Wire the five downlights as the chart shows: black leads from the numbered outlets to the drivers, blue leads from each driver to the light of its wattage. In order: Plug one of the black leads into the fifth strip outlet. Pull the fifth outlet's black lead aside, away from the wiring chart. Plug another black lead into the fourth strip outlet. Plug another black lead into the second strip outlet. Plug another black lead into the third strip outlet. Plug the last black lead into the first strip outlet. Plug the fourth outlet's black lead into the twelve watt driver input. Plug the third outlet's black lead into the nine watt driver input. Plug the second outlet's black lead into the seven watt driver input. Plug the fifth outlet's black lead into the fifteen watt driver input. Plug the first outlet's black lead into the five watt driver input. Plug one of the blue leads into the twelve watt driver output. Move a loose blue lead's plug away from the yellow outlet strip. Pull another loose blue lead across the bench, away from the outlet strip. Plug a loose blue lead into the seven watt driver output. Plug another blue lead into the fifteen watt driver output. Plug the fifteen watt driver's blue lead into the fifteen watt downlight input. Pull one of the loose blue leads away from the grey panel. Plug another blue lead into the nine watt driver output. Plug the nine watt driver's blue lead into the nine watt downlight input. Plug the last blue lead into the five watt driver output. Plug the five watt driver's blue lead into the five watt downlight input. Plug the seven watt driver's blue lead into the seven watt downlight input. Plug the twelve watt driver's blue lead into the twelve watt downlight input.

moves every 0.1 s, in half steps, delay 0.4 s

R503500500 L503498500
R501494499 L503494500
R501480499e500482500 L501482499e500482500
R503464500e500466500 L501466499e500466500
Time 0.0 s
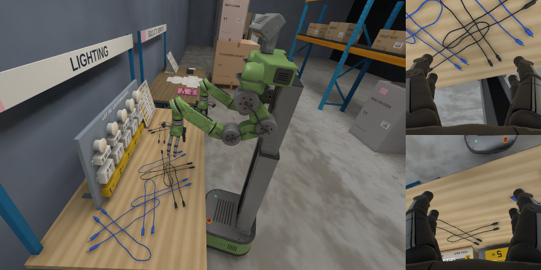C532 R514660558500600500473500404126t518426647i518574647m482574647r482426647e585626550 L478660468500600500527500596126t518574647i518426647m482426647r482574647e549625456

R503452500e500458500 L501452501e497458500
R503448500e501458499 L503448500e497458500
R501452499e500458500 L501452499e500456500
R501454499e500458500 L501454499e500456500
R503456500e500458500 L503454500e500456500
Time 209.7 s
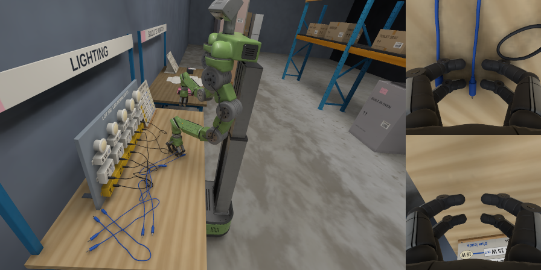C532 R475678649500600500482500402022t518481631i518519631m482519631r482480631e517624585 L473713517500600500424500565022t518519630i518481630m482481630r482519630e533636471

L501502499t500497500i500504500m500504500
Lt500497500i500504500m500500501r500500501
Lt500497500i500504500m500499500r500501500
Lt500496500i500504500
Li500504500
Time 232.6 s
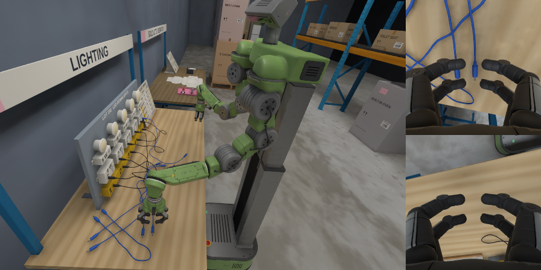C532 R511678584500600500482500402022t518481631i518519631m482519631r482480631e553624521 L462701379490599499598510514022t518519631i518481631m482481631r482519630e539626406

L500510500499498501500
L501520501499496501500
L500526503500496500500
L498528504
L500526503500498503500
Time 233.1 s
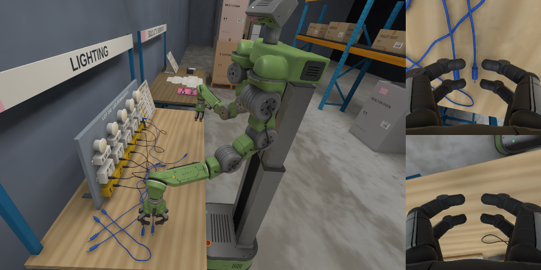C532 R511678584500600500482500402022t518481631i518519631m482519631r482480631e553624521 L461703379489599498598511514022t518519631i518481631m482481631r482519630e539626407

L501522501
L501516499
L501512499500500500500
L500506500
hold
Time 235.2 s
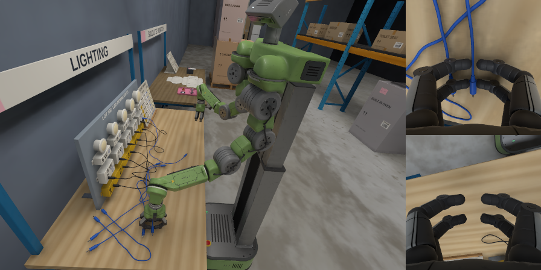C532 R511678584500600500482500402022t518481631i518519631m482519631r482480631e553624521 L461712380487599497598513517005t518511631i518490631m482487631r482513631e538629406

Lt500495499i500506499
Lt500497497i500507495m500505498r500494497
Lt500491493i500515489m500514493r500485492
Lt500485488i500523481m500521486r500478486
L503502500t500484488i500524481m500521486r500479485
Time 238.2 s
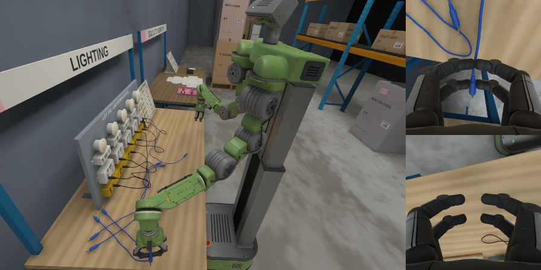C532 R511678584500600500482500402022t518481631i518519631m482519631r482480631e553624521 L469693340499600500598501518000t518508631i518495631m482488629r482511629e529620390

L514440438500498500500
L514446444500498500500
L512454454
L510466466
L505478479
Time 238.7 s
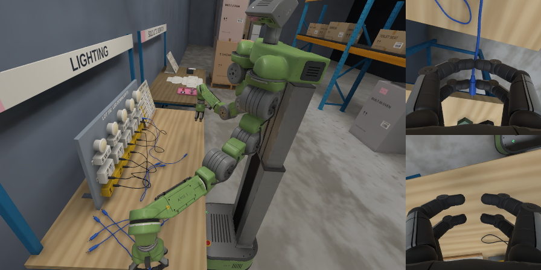C532 R511678584500600500482500402022t518481631i518519631m482519631r482480631e553624521 L472678322500600500598500520000t518508631i518495631m482488629r482511629e525612379

L503488492
hold
hold
hold
hold
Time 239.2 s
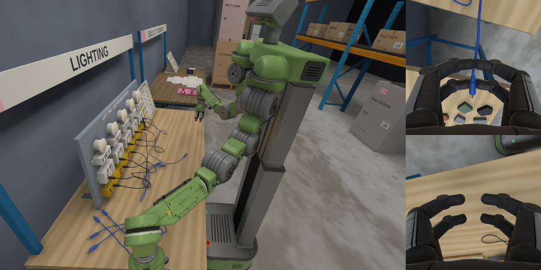C532 R511677584500600500482500402022t518481631i518519631m482519631r482480631e553624521 L475669312500600500598500520000t518508631i518495631m482488629r482511629e524605371

L501498501500498500500
L503498503
L501498504
hold
hold
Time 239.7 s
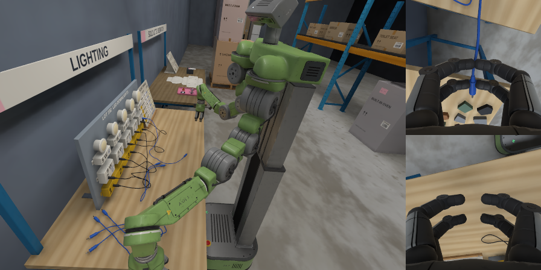C532 R511677584500600500482500402022t518481631i518519631m482519631r482480631e553624521 L475669312500600500598500521000t518508631i518495631m482488629r482511629e524605371

hold
hold
L517508509500490500500
L532518520500480500500
L548530532500466500500
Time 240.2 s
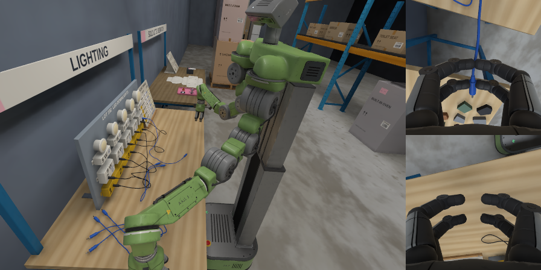C532 R511677584500600500482500402022t518481631i518519631m482519631r482480631e553624521 L474669312500600500598499521000t518508631i518495631m482488629r482511629e523605371

L560538540499456501500
L566544543500452500500
L567544541500452500500
L567544541500452500500
L566544540500452500500
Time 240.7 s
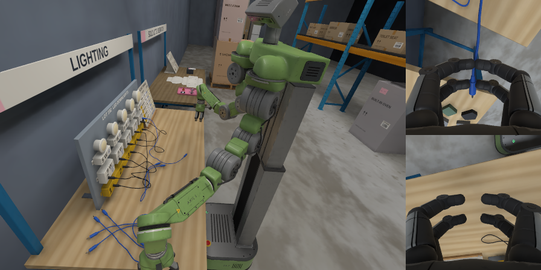C532 R511677584500600500482500402022t518481631i518519631m482519631r482480631e553624521 L482674317500600500592500540000t518508631i518495631m482488629r482511629e528608376

L559540535500458500500
L551534529501464499500
L536524521501474499500
L523514514500484500500
L514508506
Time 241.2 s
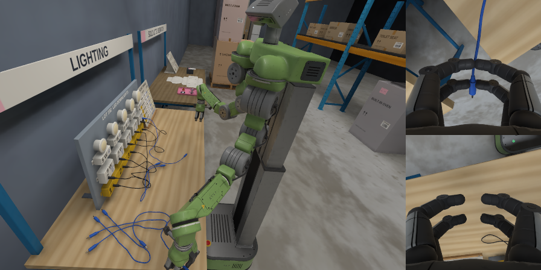C532 R511678584500600500482500402022t518481631i518519631m482519631r482480631e553624521 L501687329499600499562501578000t518508631i518495631m482488629r482511629e544617393

hold
L500498500500500500500
L500498500
hold
L501500501
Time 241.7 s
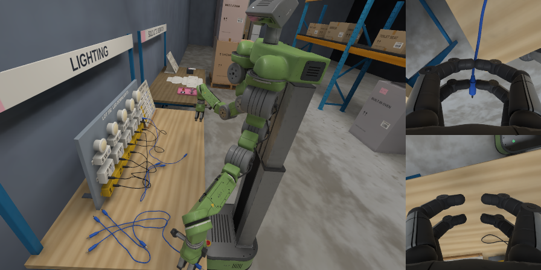C532 R511678584500600500482500402022t518481631i518519631m482519631r482480631e553624521 L507691332500600500551500586000t518508631i518495631m482488629r482511629e548618397

L499506511
L496514522
L493524536500502500500
L489532545
L491536549500502500500
L489536548
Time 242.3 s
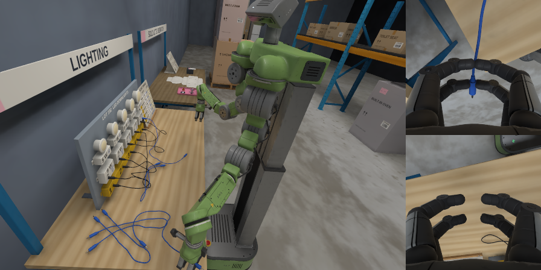C532 R511677584500600500482500402022t518481631i518519631m482519631r482480631e553624521 L507692333500600500551500586000t518508631i518495631m482488629r482511629e548618397

L491542543501502501500
L494546538
L496544525500502500500
L498538513
L498526504
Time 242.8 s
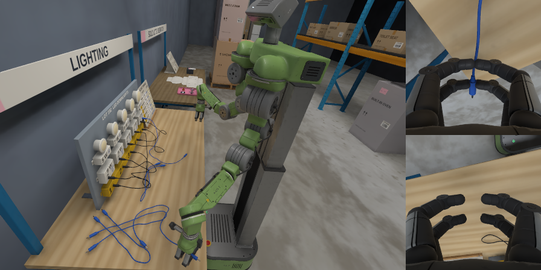C532 R511678584500600500482500402022t518481631i518519631m482519631r482480631e553624521 L503700345500600500552500586000t518508631i518495631m482488629r482511629e550621404

L501516501
L503508500
hold
hold
Li500523482
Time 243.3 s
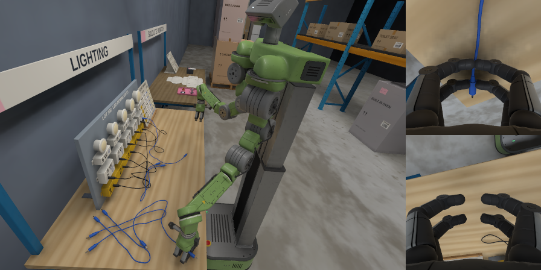C532 R511678584500600500482500402022t518481631i518519631m482519631r482480631e553624521 L502711351500600500553500585000t518508631i518495631m482488629r482511629e551624405

Lt500490492i500515488m500515491r500486491
L500494500t500502497i500499496m500503498r500498498
L500488500t500510500i500488499m500494501r500507501
L501480499t500512501i500485500m500492501r500509501
L503470500t500511501i500485501m500491501r500509501
L503458500t500504500i500493501m500495501r500505501
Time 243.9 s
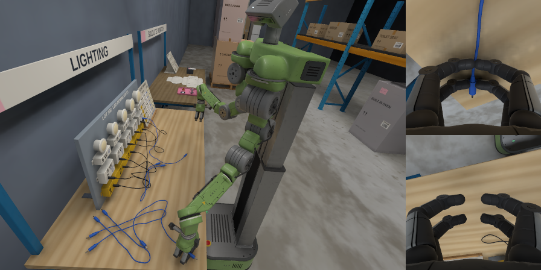C532 R511678584500600500482500402022t518481631i518519631m482519631r482480631e553624521 L502712351500600500553500585000t518508630i518495630m482488629r482511629e551624405

L501454501i500498500m500499500r500501500
L501470501t500499500i500501500
L501490499m500501500
hold
hold
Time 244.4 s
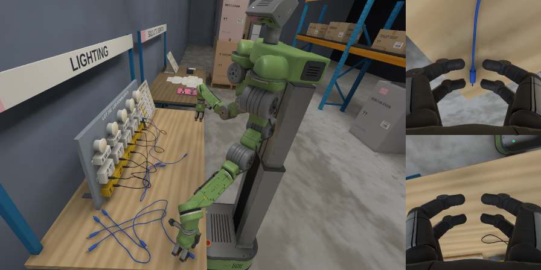C532 R511678584500600500482500402022t518481631i518519631m482519631r482480631e553624521 L502704351500600500553500585024t518520630i518480630m482480631r482520631e552622406

hold
hold
hold
hold
hold
L494496505501514501500t500504500i500496500m500496500r500504500
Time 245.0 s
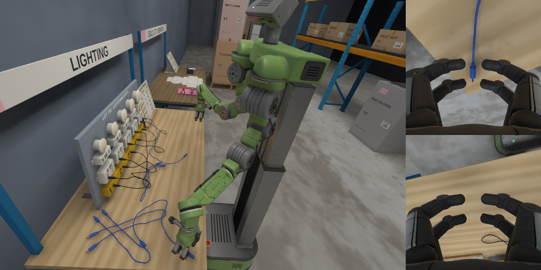C532 R511678584500600500482500402022t518481631i518519631m482519631r482480631e553624521 L502702351500600500553500585023t518519630i518481630m482481631r482519630e552621407

L484490512501530501500
L474484519500546500500r500503500
L468480524500558500500
L468478527500564500500
L469478525501564501500
L472480526501564501500
L473482524501564501500
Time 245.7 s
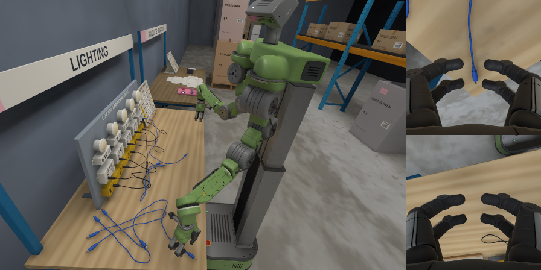C532 R511678584500600500482500402022t518481631i518519631m482519631r482480631e553624521 L499700353500600500569500572030t518523631i518477630m482477631r482523631e552621407

L475486523503564500500
L476488522503564500500
L479490522503564500500
L482490522503564500500
L481492520503564500500
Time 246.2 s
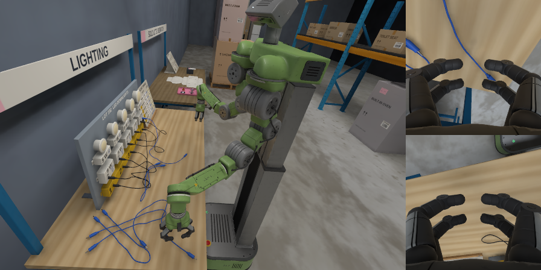C532 R511678584500600500482500402022t518481631i518519631m482519631r482480631e553624521 L490694360499600500598500519030t518523630i518477630m482477631r482523631e550620407

L482494519503564500500
L485496519504564499500
L485498519503564497500
L484498518503564497500
L484498518503564497500
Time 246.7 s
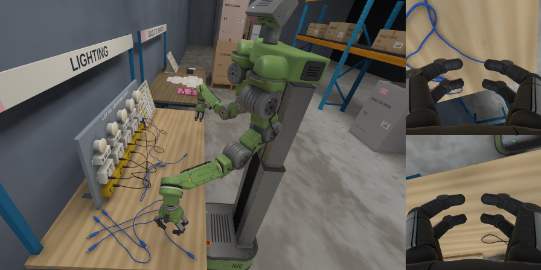C532 R511678584500600500482500402022t518481631i518519631m482519631r482480631e553624521 L484692367501600502591500458030t518523630i518477630m482477631r482523631e548621407

L484498518503564497500
L482498516502564496500
L482500516502564496500
L479500516500564497500
L479500516500564497500
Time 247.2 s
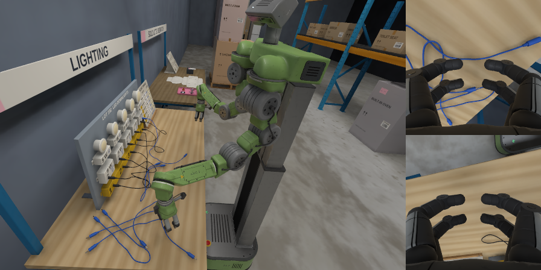C532 R511678584500600500482500402022t518481631i518519631m482519631r482480631e553624521 L478691372506600503544500410030t518523630i518477630m482477631r482523631e543622406

L478498515500564497500
L477498516497564497500
L475500517497564497500
L472500520497564497500
L471502524497564497500
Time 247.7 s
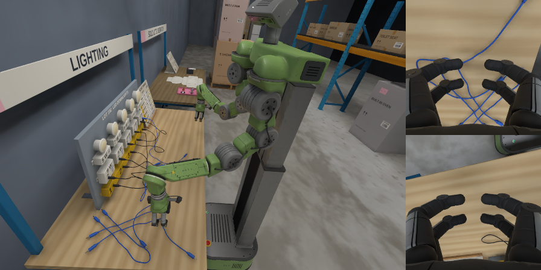C532 R511678584500600500482500402022t518481631i518519631m482519631r482480631e553624521 L473691376510599499490500401030t518523630i518477630m482477631r482523631e538623406

L466504528497564497500
L462504532497564497500
L459508541494564497500
L452512552493562498500
L443520565492556500500
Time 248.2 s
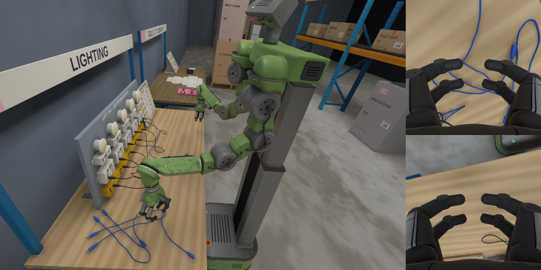C532 R511678584500600500482500402022t518481631i518519631m482519631r482480631e553624521 L466692381511599490434500425030t518523630i518477630m482477631r482523631e533624407

L439524575492550500500
L444524573492540500500
L455522563493528501500
L467518547494518503500
L480510529497510503500
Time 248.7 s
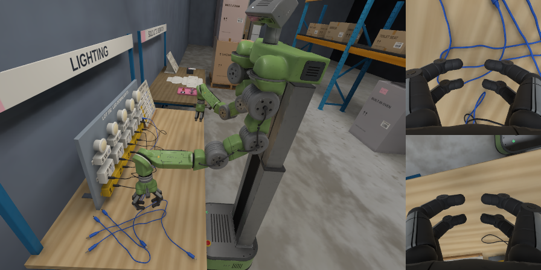C532 R511678584500600500482500402022t518481631i518519631m482519631r482480631e553624521 L450696396505598479402500479030t518523630i518477630m482477631r482523631e523626413

L492504512500504503500
hold
L501498499
hold
hold
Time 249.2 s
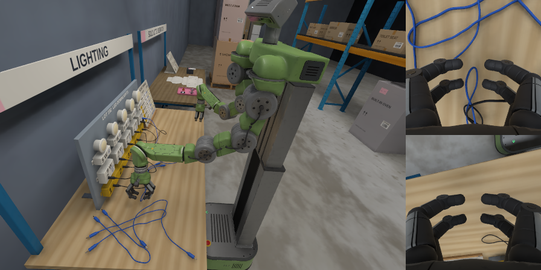C532 R511678584500600500482500402022t518481631i518519631m482519631r482480631e553624521 L440701409500596472400500500030t518523630i518477630m482477631r482523631e515624418

hold
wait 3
L504510499
L506520500
L506530503499502499500
L506534503
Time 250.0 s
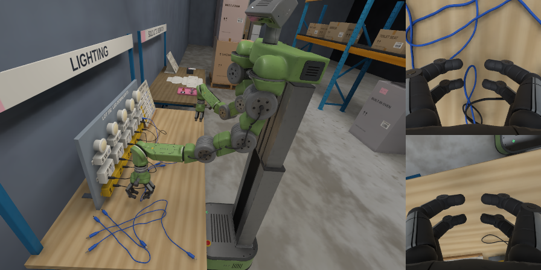C532 R511678584500600500482500402022t518481631i518519631m482519631r482480631e553624521 L440701410499596473400499500030t518523630i518477630m482477631r482523631e516624418

L503530500500500500500
L503524500
L501518499
L503514500
hold
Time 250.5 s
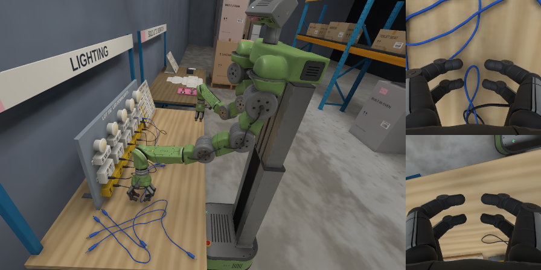C532 R511678584500600500482500402022t518481631i518519631m482519631r482480631e553624521 L441707410500596472400500501030t518523630i518477630m482477631r482523631e514625419

hold
Lr500501502
hold
L504504499
L504494499r500502503
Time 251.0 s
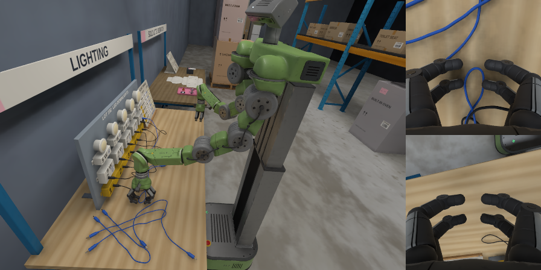C532 R511678584500600500482500402022t518481631i518519631m482519631r482480631e553624521 L440711410500596472400500500030t518523630i518477630m482477631r482522629e513626419

L503486500
L494486500
L485492498r500500499
L485502498r500499499
L489508499
L497512500
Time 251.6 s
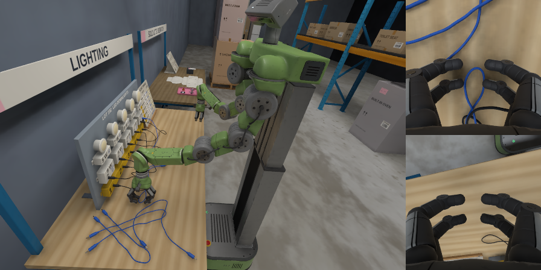C532 R511678584500600500482500402022t518481631i518519631m482519631r482480631e553624521 L441710410500596472400500500031t518523630i518477630m482477631r482524632e514626419

L500510500
hold
L506506500
Le500514500
hold
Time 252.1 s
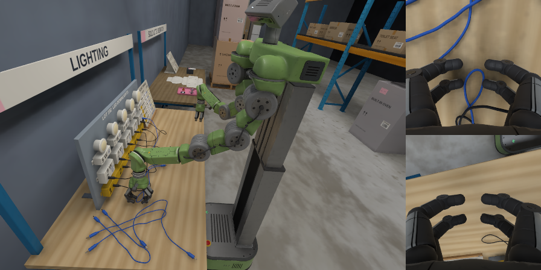C532 R511678584500600500482500402022t518481631i518519631m482519631r482480631e553624521 L437711410500596472400500500031t518523630i518477630m482477631r482522630e509624419

Lr500502502
Lt500497500i500502500m500503500r500499502
Lt500495500i500505500m500505500r500497501
Lr500496501
Lt500496500i500505500m500505500
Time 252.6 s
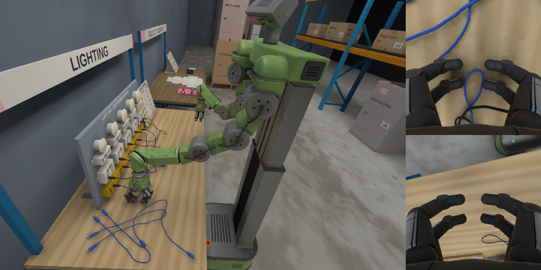C532 R511678584500600500482500402022t518481631i518519631m482519631r482480631e553624521 L437711410499596472400499500031t518523630i518477630m482477631r482522629e509624419

Li500505500m500505500r500501501
Lt500498500i500505500m500505500
Lt500498500i500505500m500505500
Lt500497500i500505500m500505500
L504504499t500497500i500505500m500505500r500501502
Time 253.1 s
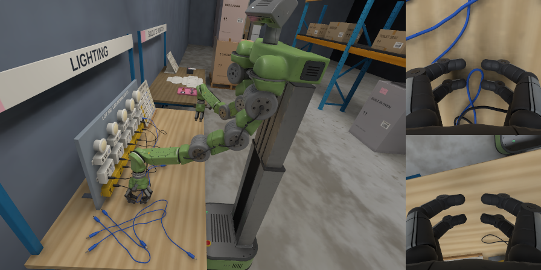C532 R511678584500600500482500402022t518481631i518519631m482519631r482480631e553624521 L437711410499596472400499500020t518518631i518482630m482482631r482520629e509624419

Lt500496500i500505500m500505500r500501502
Li500505500m500506500
Lt500496500i500505500m500506500
Lt500497500i500505500m500506500
Lt500496500i500505500m500506499
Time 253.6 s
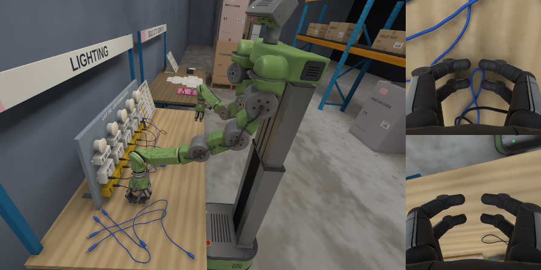C532 R511678584500600500482500402022t518481631i518519631m482519631r482480631e553624521 L437711410499596472400499500009t518514631i518489630m482488631r482521629e509625419

Lt500496500i500505500m500506499
Lt500496500i500505500
Lt500495500m500504500
Lt500495499
L506502497t500494499
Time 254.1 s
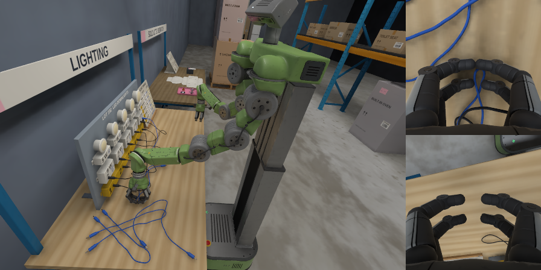C532 R511678584500600500482500402022t518481631i518519631m482519631r482480631e553624521 L437711410499596472400500500000t518509631i518496631m482496631r482521629e509625419

L506494492t500493498
L505486485
L510480475500496500500t500496496i500508495m500504498r500497499
L516478467500492500500t500491493i500516490m500510493r500488495
L523480460500490500500t500486488i500523482m500517486r500481490
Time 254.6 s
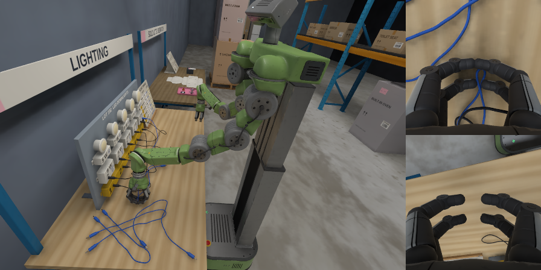C532 R511678584500600500482500402022t518481631i518519631m482519631r482480631e553624521 L437711410500596473400500500000t518507633i518495633m482499631r482521629e509625419

L529480455500488500500t500483486i500527478m500518484r500479488
L532482455499486499500t500483486m500516486r500482490
L533482453499484499500
L533484456500482500500t500487490i500518485m500507492r500488495
L534484458500482500500t500491493i500512490m500502496r500495498
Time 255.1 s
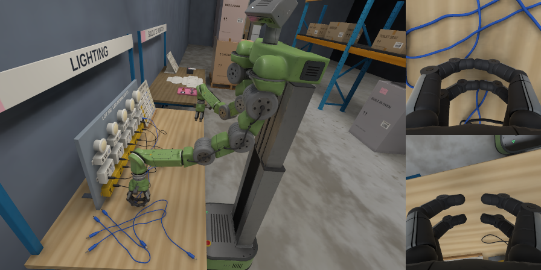C532 R511678584500600500482500402022t518481631i518519631m482519631r482480631e553624521 L441706402501596473400500494000t518506632i518496633m482505628r482516628e514626416

L537482458499480499500t500496496i500505495m500496500r500501501
L540484461499478499500t500498497i500502497m500494502r500505502
L540484461500478500500t500499498i500502497m500495502
L541484462500478500500
L538486465499478499500t500499498m500499500r500501500
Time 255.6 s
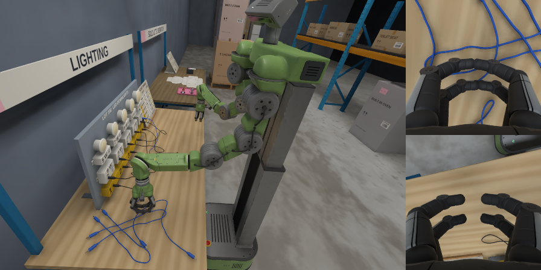C532 R511678584500600500482500402022t518481631i518519631m482519631r482480631e553624521 L450701390506596473402500478000t518505632i518495632m482503627r482515628e522628412

L534488472500480497500i500502498
L524490478500486497500
L516494485500492500500
L509496492500496500500m500501500
Lr500499500
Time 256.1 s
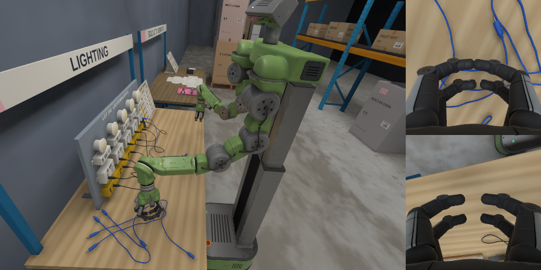C532 R511678584500600500482500402022t518481631i518519631m482519631r482480631e553624521 L461697380511596475409500459000t518507630i518494630m482498629r482519629e529628409

Lt500501501i500499501m500498502r500497502
L501500501
Lr500497501
Lr500495500
L497500506500502500500t500510500i500490500m500489501r500498500
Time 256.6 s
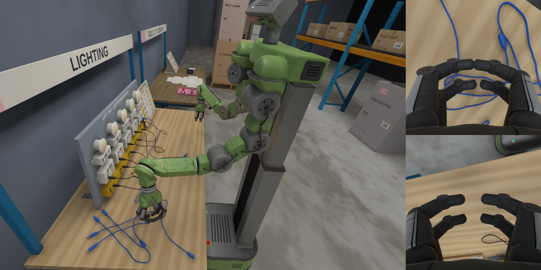C532 R511678584500600500482500402022t518481631i518519631m482519631r482480631e553624521 L463696377513596476411500453000t518507630i518494630m482499629r482519629e530628408

L488502519500508500500m500488500
L477504537500516500500t500508500m500490500r500501500
L465506554499524501500t500502500i500497500
L459506562499528501500
L456506565501528501500t500499500
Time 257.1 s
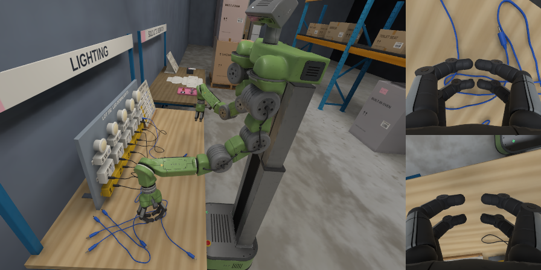C532 R511678584500600500482500402022t518481631i518519631m482519631r482480631e553624521 L463696378513596476411501455007t518512631i518489631m482492631r482514631e530628408

L456508565501528501500
L457508563501528501500i500501500
L459506559501526501500t500499500
L464504552501524501500i500501500
L473504541501518501500
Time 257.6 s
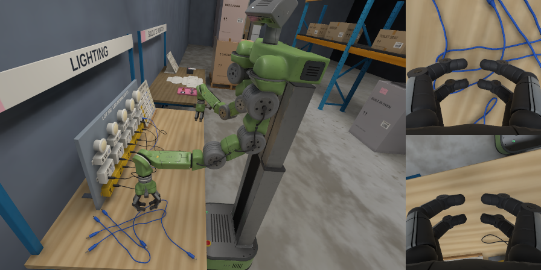C532 R511678584500600500482500402022t518481631i518519631m482519631r482480631e553624521 L450699396506596472402500480017t518516631i518484631m482485631r482515631e523627413

L485502528501512501500
L492500515
L498500504501502501500
hold
hold
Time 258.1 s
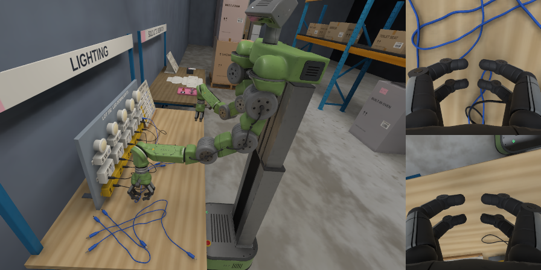C532 R511678584500600500482500402022t518481631i518519631m482519631r482480631e553624521 L441700409500596472400500499015t518515631i518484631m482485631r482515631e517625418

L494506503500500500500
L487514504
L487522504
L490528504
L494528503
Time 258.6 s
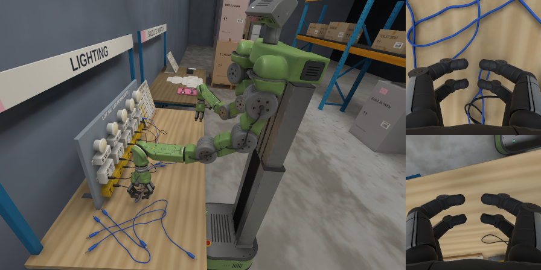C532 R511678584500600500482500402022t518481631i518519631m482519631r482480631e553624521 L440701410500596472400500500015t518515631i518485631m482485631r482515631e515625418

L499524501
L503516500
L503510500
hold
hold
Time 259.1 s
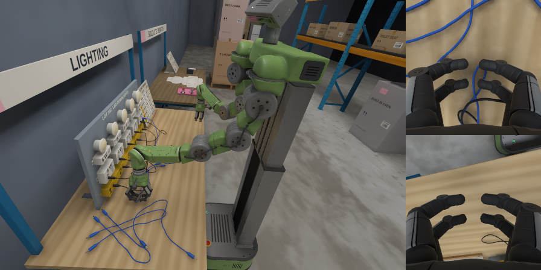C532 R511678584500600500482500402022t518481631i518519631m482519631r482480631e553624521 L437708411500596472400500500015t518515631i518485631m482485631r482515631e511624419

L501498499
hold
Lt500497500i500503500m500503500r500497500
Lt500495500i500505500m500505500r500495500
Li500505500m500505500r500495500
Lt500496500i500505500m500505500r500495500
Lt500496500i500505500m500505500r500495500
